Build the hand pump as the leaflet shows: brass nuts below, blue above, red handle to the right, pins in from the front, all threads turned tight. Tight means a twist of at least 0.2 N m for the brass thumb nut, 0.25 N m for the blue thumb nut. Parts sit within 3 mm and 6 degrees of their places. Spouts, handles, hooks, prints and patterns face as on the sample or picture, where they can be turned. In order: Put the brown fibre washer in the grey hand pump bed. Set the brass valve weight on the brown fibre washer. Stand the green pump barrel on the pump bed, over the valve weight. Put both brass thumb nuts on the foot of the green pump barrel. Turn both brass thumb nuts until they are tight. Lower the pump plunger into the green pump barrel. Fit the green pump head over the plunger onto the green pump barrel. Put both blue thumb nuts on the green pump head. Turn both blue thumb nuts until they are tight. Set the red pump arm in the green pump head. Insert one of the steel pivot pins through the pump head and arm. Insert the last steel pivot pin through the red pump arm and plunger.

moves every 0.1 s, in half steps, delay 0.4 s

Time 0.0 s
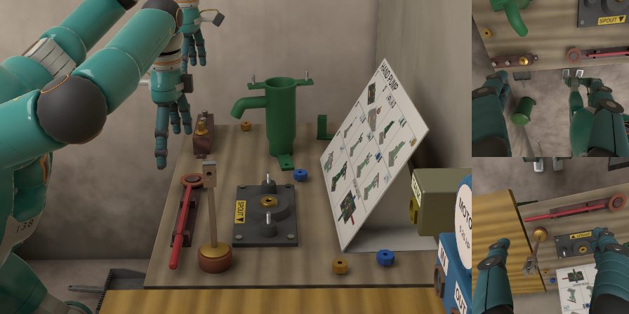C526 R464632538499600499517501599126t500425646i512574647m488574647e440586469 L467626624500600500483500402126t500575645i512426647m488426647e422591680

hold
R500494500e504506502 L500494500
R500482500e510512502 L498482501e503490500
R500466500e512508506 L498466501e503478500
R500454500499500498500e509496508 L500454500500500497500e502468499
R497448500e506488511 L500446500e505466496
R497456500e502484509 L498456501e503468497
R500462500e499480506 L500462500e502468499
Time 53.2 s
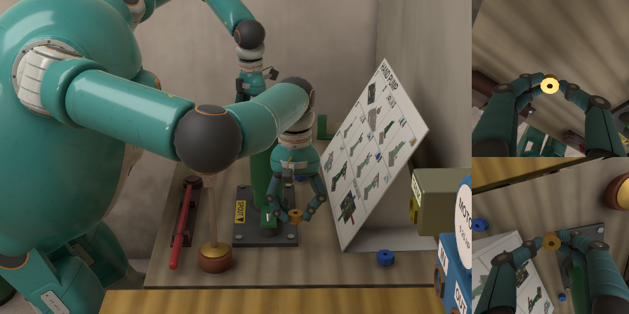C526 R518666533501600500401501516020t500481645i512518646m488518646e486597466 L501671645500600500561500421020t500520645i512483646m488483646e463585706

R484490515501492502500 L513480405499464498500
R491494508501496502500 L513480407497464500500
L513480407498464501500
L512478410500466500500
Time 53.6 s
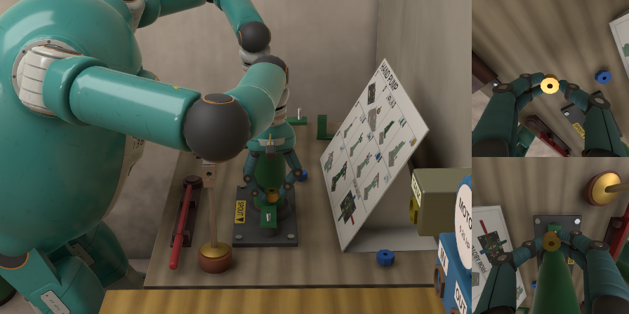C526 R508660542501600500400501496020t500481645i512518646m488518646e489595470 L503666624500600501580500440020t500520645i512483646m488483646e479592696

L511480414499468498500
L508484424499472498500e537498429
L508486437500476500500
L506490457500484500500
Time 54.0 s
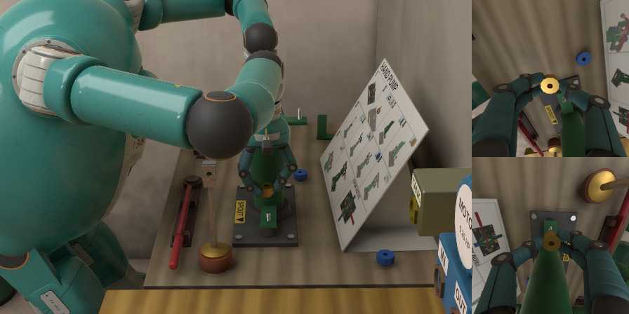C526 R506659544500600500400500493020t500481645i512518646m488518646e490594471 L506662604499600500593501463020t500520645i512483646m488483646e494597680

L503494475499490498500
L501498489
hold
hold
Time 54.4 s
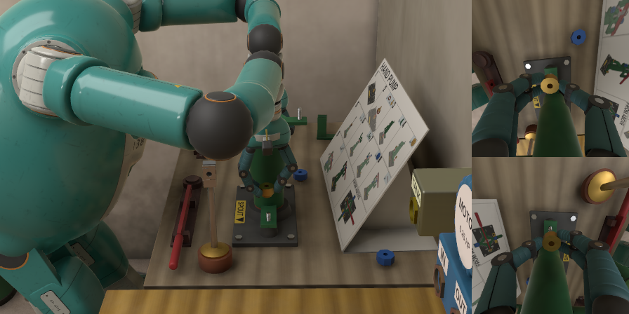C526 R506659544500600500400500494020t500481645i512518646m488518646e490594471 L508658588500600500598500482020t500520645i512483646m488483646e502598664

hold
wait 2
L501500502
hold
hold
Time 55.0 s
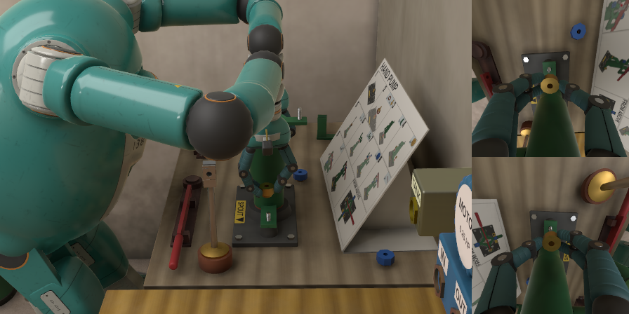C526 R506659544500600500400500494020t500481645i512518646m488518646e490594471 L508658586500600500599500485020t500520645i512483646m488483646e504598661

hold
R501508502t500516494i500488496m500488496 L498508501t500485494i500511497m500514495
R501516504t500520491i500485494m500485494 L497516503t500480492i500514495m500517493
R502526506t500520491m500484494 L496526501t500480491
R502532506t500520491i500484494 L496532501t500479491i500515495m500518493
R500532503 L498532501
R500528500 L500528500
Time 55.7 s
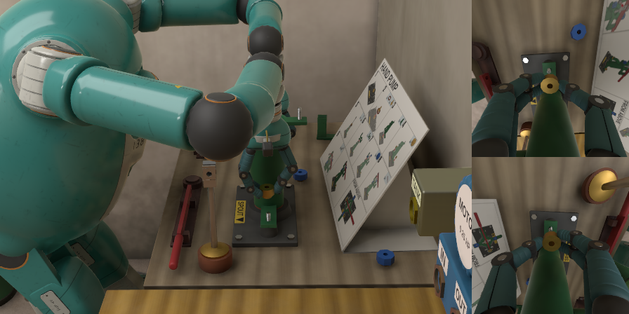C526 R506660544500600500400500494019t500482645i512518646m488518646e490595471 L508659586500600500599500485020t500520645i512483646m488483646e503598661

R500520500 L500522500
R500514500 L500516500
R500510500 L500510500
R500508500 L500508500
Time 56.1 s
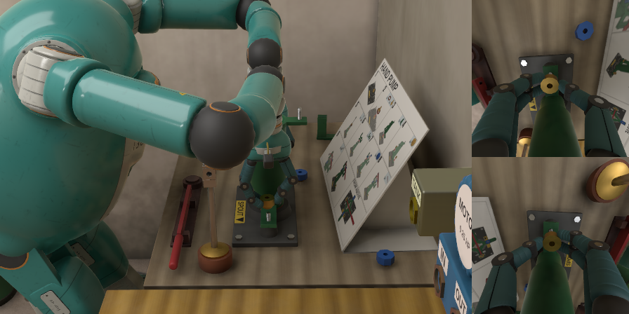C526 R507667545500600500400500494019t500482645i512518646m488518646e490599472 L508666586500600500599500485019t500519645i512484646m488483646e503602662

hold
hold
hold
hold
